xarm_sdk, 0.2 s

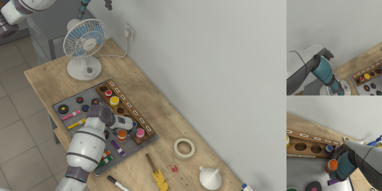R 767 -243 62, 0 0 -100, 87 -49 0, 43, tips 21 26 153, 33 90 154, 9 90 154. L 817 92 581, 0 0 -100, -100 0 0, 119, tips 21 14 152, 30 -130 154, 6 -130 154. Base. Camera 283 -814 1371, 44 43 -79, 79 -60 12
right.set_servo_cartesian([766.6, -243.5, 61.5, -179.9, 0.1, 60.4])
right.set_gripper_position(307)
right.move_thumb(21.5, 26.5, 152.9)
right.move_index(33.3, 90.2, 154.3)
right.move_middle(8.8, 89.6, 154.4)
left.set_servo_cartesian([816.7, 91.8, 580.5, 179.7, -0.1, -90.1])
left.set_gripper_position(850)
left.move_thumb(21.4, 13.5, 151.9)
left.move_index(29.9, -129.6, 153.6)
left.move_middle(5.8, -130.1, 154.5)
base.move(0.0, 0.0, 0.0)

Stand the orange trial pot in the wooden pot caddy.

right.set_servo_cartesian([766.6, -243.5, 62.5, -179.9, 0.1, 60.4])
right.set_gripper_position(192)
right.move_thumb(22.5, 40.5, 150.9)
right.move_index(32.7, 84.5, 153.3)
right.move_middle(8.8, 83.6, 152.4)
left.set_servo_cartesian([816.6, 91.7, 580.9, 179.8, -0.1, -90.1])
